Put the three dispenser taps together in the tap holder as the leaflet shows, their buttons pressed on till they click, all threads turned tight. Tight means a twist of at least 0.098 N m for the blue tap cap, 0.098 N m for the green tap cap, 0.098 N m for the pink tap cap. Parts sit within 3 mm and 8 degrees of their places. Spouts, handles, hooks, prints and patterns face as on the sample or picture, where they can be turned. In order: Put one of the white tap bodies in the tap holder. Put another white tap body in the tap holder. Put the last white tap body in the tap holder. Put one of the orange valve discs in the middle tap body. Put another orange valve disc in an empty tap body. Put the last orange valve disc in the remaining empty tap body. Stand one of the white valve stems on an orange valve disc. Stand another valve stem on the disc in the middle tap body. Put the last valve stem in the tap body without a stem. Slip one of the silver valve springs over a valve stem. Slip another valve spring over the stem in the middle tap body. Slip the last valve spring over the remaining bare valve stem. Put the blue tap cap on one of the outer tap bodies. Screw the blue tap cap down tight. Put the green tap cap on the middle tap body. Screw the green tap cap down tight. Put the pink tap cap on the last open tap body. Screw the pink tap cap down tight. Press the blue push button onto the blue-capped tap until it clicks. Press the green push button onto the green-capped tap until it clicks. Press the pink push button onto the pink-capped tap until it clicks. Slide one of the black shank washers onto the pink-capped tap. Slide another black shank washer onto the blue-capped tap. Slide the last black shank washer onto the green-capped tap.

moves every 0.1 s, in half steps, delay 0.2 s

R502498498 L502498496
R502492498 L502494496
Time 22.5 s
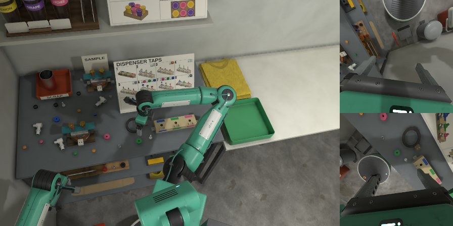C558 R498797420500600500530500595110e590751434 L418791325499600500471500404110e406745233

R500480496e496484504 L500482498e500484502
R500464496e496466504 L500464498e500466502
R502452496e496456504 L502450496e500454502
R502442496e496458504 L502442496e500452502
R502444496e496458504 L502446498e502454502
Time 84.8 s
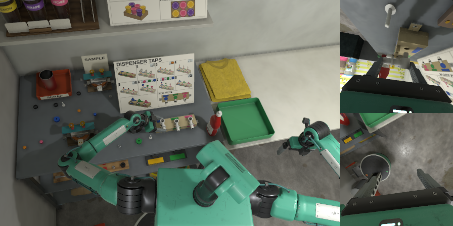C558 R670775378500600500600500499110e710729295 L526839443578559519476499597070e419803365

L498510498
L498510498
L498510498
L498508498
L500508498
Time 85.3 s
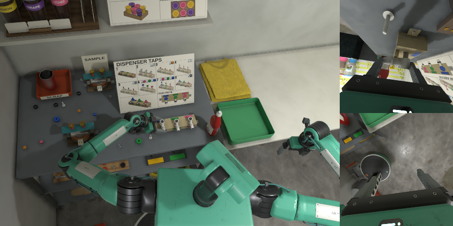C558 R670775378500600500600500499110e710729295 L525842444578559519476500597070e420805364

L500510498
L498510498
L498508498
L498506498
L498504498
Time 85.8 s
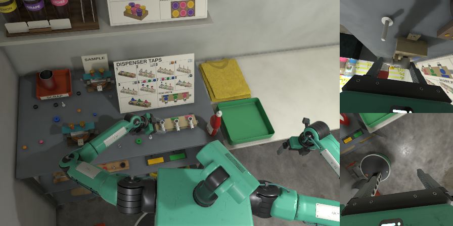C558 R670775378500600500600500499110e710729295 L525845443578559519476500597070e420806364

hold
hold
L498498498500498500510
hold
L498498498500500500500
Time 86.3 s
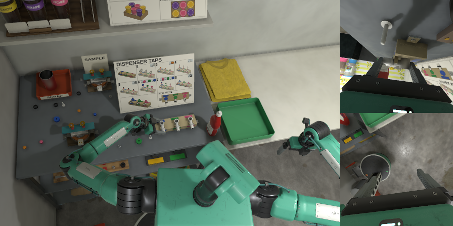C558 R670775378500600500600500499110e710729295 L525846443578559520476500597070e420806364

hold
hold
hold
hold
hold
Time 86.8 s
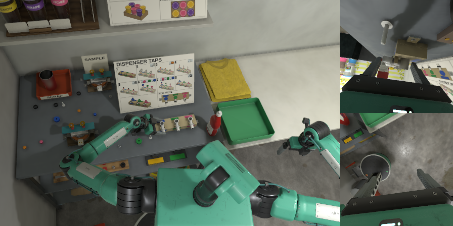C558 R670775378500600500600500499110e710729295 L525846443578559520476500597080e420806364

L500488498
L498474498
L487460494500500504500
L469458487501502510460
L437470473500504518460
L408488462499506526460
L392498456499506530478
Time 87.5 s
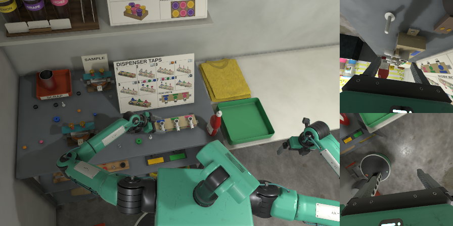C558 R670775378500600500600500499110e710729295 L521839442575563519477498597066e415799363

L390502456499506530500
L390506456497508530500
L390508456497508530500
L390506456497508530500
L390506456497508530500
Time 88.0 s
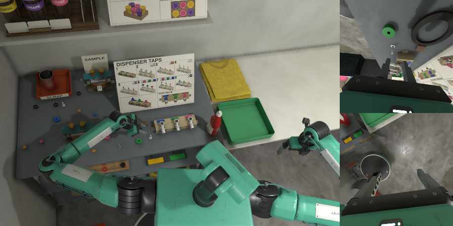C558 R670775378500600500600500499110e710729295 L493839431557581514483495598033e402784351

L390506456497508532500
L390506454497508532500
L388504456497508530500
L388504456495508530500
L388504456495510532500
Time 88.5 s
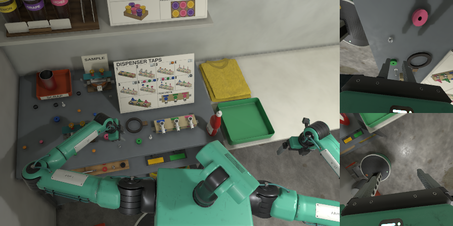C558 R670775378500600500600500499110e710729295 L464840419533594509492494599033e394770338

L394506456495510530500
L404508461495508528500
L419512467495506524500
L438516475496504518500
L458520481497504512500
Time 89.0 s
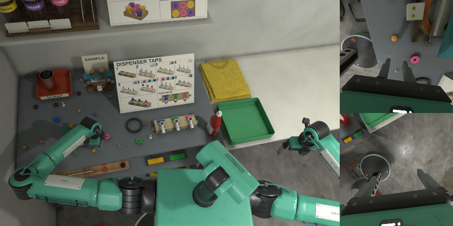C558 R670775378500600500600500499110e710729295 L437842409509600502501498600033e392759328

L477518489497502508500
L492512495499502506500
L498506498
hold
hold
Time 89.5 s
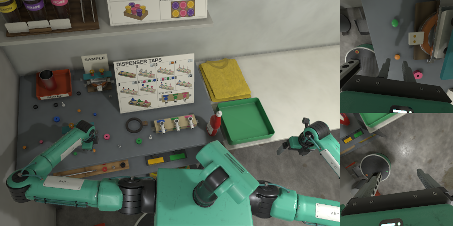C558 R670775378500600500600500499110e711729295 L429847406500600500504500600033e391759327

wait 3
L502498500
hold
L502498498
hold
hold
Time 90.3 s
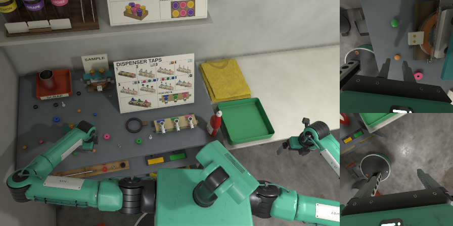C558 R670775378500600500600500499110e711729295 L429847406500600500504500600033e391759327

L500506500
L500516500
L502526502
L502532502
L502530500
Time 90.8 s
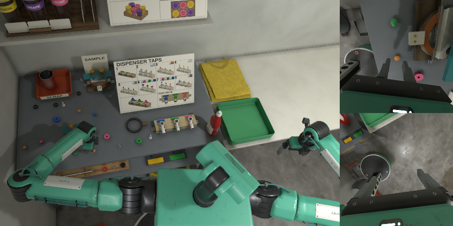C558 R670775378500600500600500499110e711729295 L430850406500600500504500600033e392761328

L500524498
L500516498
L500512498
L500508498
L500504498
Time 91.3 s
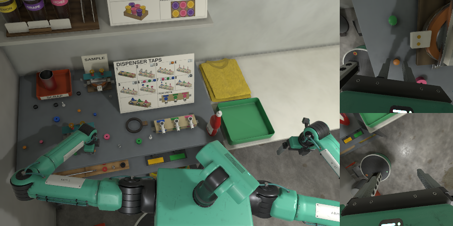C558 R670775378500600500600500499110e710729295 L430856407500600500504500600033e392764330

L500502498
L500500498500498500482
hold
L500498498500500500500
hold
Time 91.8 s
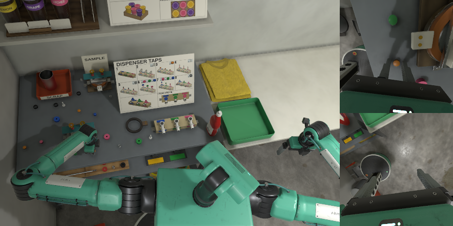C558 R670775378500600500600500499110e710729295 L430857407500600500503500600018e392764330

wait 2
L500486498
L504472500
L519454506500504500500
L543446515500508500500
L570452526502512500500e508518537
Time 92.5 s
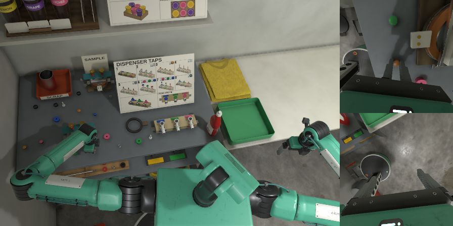C558 R670775378500600500600500499110e711729295 L430853407500600500503500600018e392763330

L591462534502512500500e514538554
L600472539502512500500e523556567
L605480538502514500500e530558576
L603482537502514502500e537558583
L605482538502512502500e545558585
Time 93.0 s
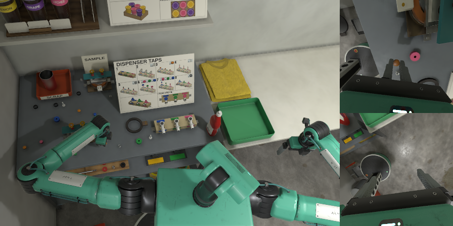C558 R670775378500600500600500499110e711729295 L451843415500600501513499599018e397773344

L604484540502512500500e551554586
L602484539502514500500e557546587
L602486539502514500500e563540587
L605486538502512500500
L605486538502512500500
